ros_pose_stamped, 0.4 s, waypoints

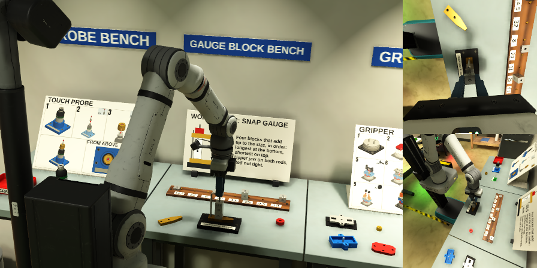R 520 -151 122, 0 0 -100, 100 3 0, 23. Camera -891 -437 847, 91 23 -35, 25 -97 3
pose: {position: {x: 0.5198, y: -0.1515, z: 0.1220}, orientation: {x: 0.696, y: 0.718, z: 0.000, w: 0.001}}
gripper: {position: 0.0230}

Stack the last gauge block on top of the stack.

pose: {position: {x: 0.5203, y: -0.1516, z: 0.0959}, orientation: {x: 0.696, y: 0.718, z: 0.000, w: 0.001}}
gripper: {position: 0.0001}
